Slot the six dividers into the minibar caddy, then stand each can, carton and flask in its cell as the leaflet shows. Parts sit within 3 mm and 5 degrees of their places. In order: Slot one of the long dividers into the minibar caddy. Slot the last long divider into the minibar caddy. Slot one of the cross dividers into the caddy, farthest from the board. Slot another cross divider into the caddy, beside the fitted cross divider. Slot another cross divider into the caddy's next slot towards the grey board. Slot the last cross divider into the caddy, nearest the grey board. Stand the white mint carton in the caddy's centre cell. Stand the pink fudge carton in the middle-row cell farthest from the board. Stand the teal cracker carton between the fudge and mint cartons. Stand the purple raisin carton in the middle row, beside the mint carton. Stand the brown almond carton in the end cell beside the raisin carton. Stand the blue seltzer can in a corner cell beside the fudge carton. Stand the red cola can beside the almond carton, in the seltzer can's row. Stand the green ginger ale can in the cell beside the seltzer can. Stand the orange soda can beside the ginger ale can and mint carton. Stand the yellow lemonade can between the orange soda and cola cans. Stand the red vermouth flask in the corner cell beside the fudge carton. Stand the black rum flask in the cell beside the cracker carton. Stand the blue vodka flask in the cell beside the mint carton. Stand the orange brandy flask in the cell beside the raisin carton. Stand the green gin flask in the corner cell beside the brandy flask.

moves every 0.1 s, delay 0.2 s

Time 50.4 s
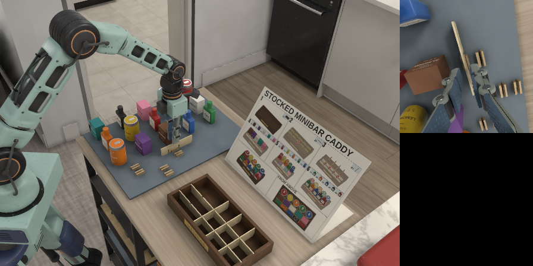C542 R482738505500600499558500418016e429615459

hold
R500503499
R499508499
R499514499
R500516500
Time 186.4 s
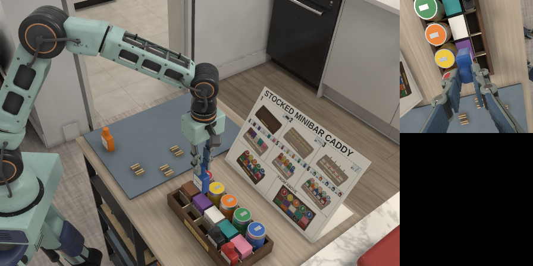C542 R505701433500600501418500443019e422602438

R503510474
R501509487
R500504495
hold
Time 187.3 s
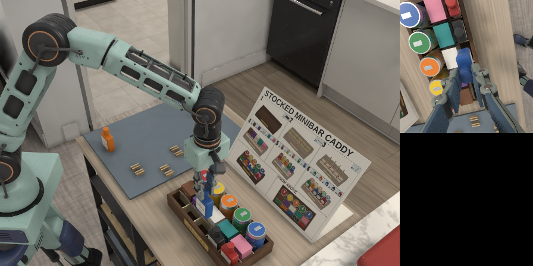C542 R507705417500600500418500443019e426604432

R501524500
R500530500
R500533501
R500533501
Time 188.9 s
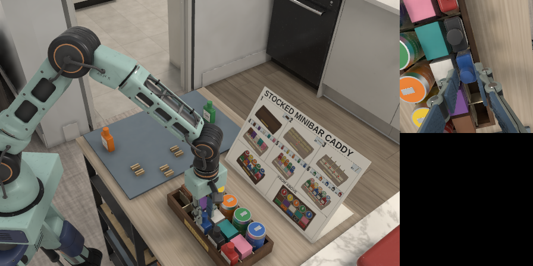C542 R507731417500600500418500443034e436611433

hold
R500496500
R500489500
R497478503
R491468509
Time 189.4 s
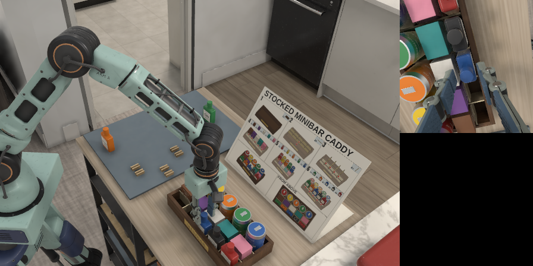C542 R507730417500600500418500443036e436611433

R482470520500499500500
R471480531
R465493537e468483513
R463500539
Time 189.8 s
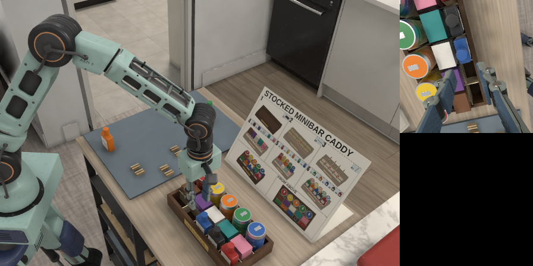C542 R502718423501600500418501442036e428605434

R464502540
R463503540500499501500
R463503539
R463503540
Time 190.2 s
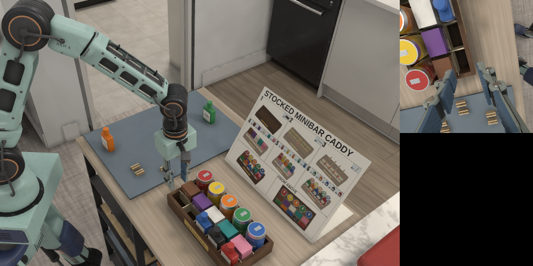C542 R486718440501600500418501442036e414598438

R463503540
R463503540
R464503538500499501500
R463503540
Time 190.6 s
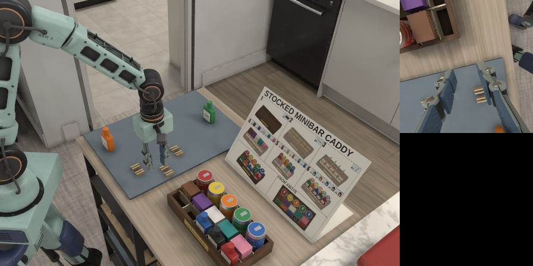C542 R470719457501600500419500442036e404595439

R462503540
R463503540501499500500
R463503540
R464503539
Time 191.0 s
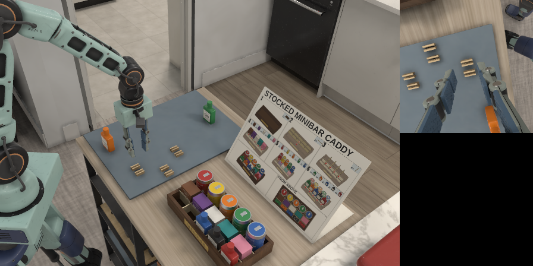C542 R454721474500600499419500441036e397593440

R463503539500499501500
R463504539
R465503538e501503508
R467502536e504503507
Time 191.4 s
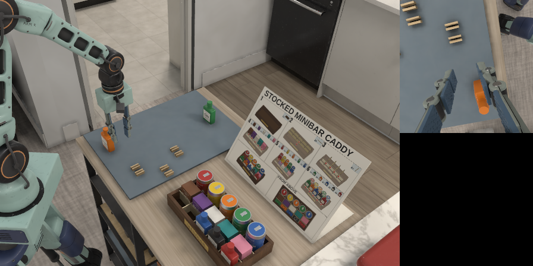C542 R438722492501600499420500440036e392593444

R473502529e504503507
R481502521501499501500e503502506
R490501511
hold
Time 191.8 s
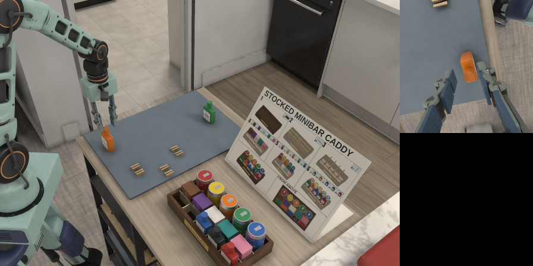C542 R425723506501600499420500440036e393595448

R499500501
hold
hold
R500504500
R500508500
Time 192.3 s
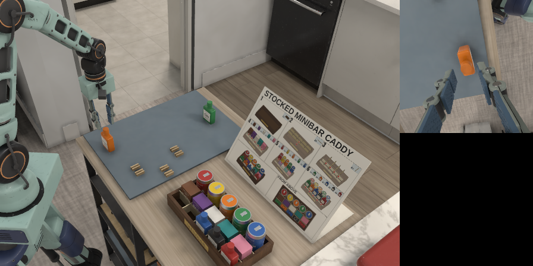C542 R423723508500600500421500439036e393595449

R500514500500501500500
R500517500
R500516500
R500511500
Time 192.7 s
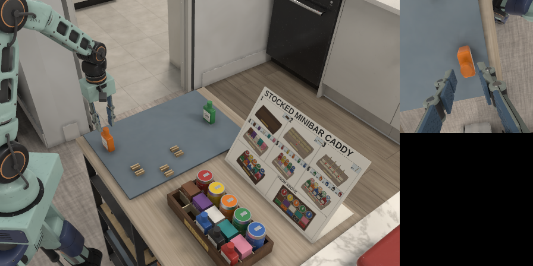C542 R423727508500600500420500440036e394596451

R500505500
hold
hold
R500500500501500500473
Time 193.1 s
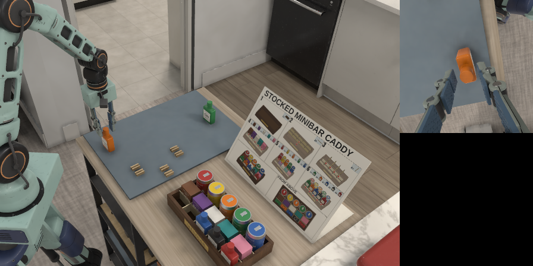C542 R423732508500600500420500440036e396597454

hold
hold
hold
hold
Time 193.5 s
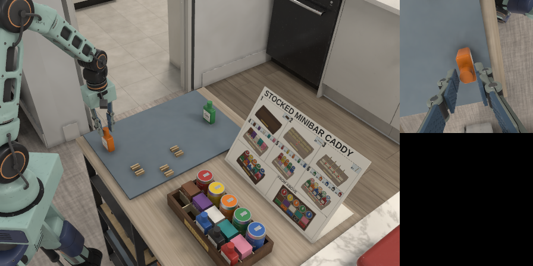C542 R423732508500600500420500440022e396597454

hold
R501498499
R504493497
R508487492
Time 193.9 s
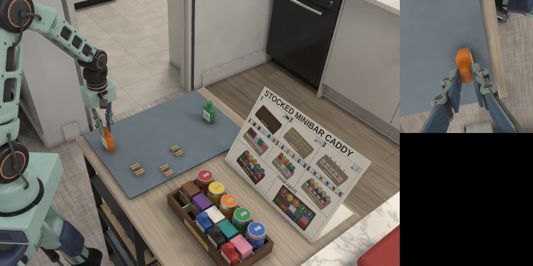C542 R423732508500600500420500440019e396597454

R518482481
R528480471
R533482465
R536485463499501500500
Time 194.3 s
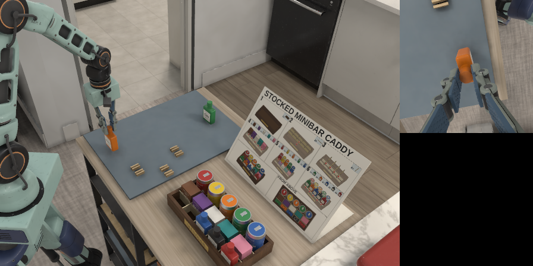C542 R429726502500600501420500440019e395595448

R537487462
R538488461
R539488460499501500500
R537489461
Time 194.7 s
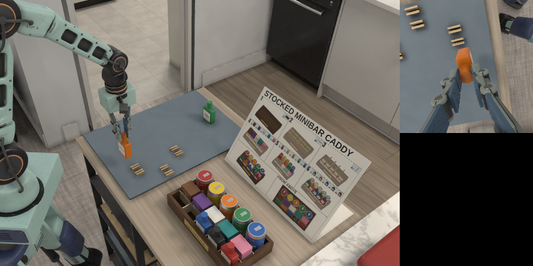C542 R444719486499600501420500440019e395593440

R538490461499501499500
R538490461
R538491461
R538491461499501500500
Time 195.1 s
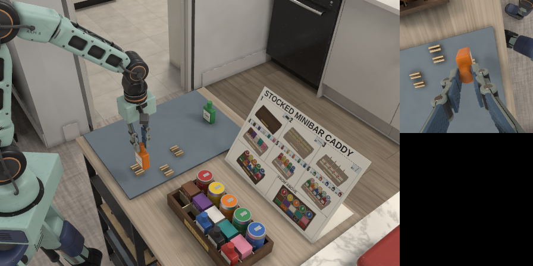C542 R460714469499600500419500441019e398592435

R538490461
R538490461
R538490461
R537491462499501499500
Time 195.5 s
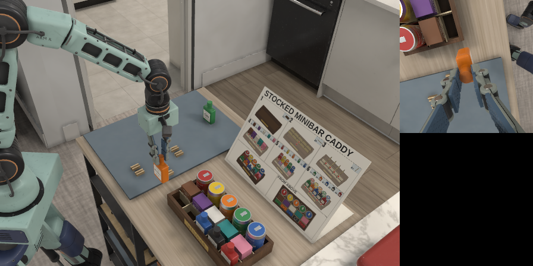C542 R477710452499600500419499442019e404594433

R536491463
R533492465
R524494475
R515496484
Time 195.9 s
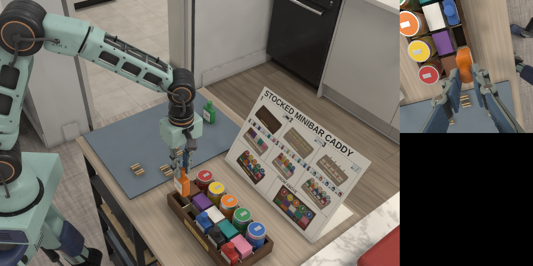C542 R493706435499600500418499443019e413597432

R507498493
hold
hold
R500499500
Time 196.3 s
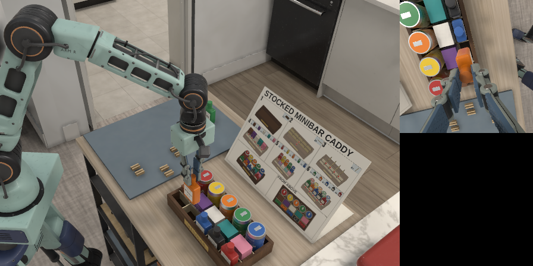C542 R499705429499600499418499443019e418599431

R500500500
R500505500
R500512500501501500500
R500521500
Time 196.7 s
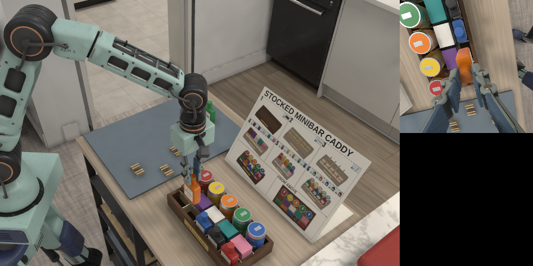C542 R499705429500600499418499443019e418599431

R500528500
R500532501
R500533501
R500532500
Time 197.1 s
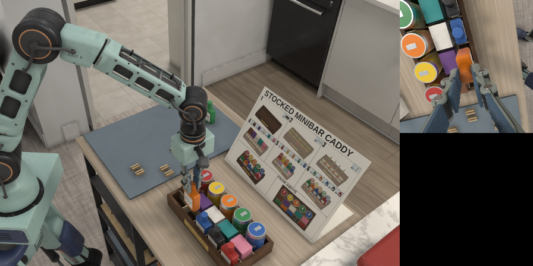C542 R499715429500600500418500443019e421601431

R500529500
R500522500
R500515500
R500507500
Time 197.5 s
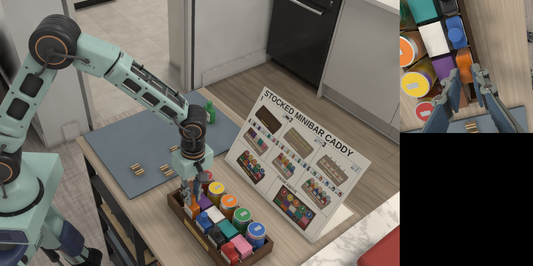C542 R498728429499600500418499443019e428605432

hold
R500500500
hold
R500500500500500500517
hold
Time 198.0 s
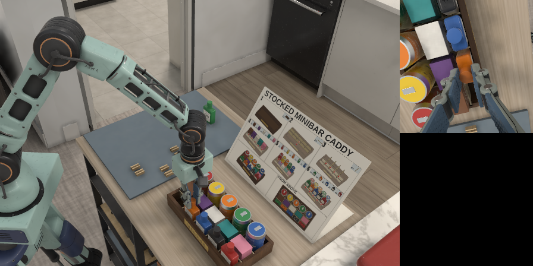C542 R499731429500600500418500443019e430606433

hold
hold
R500499500
R500493500
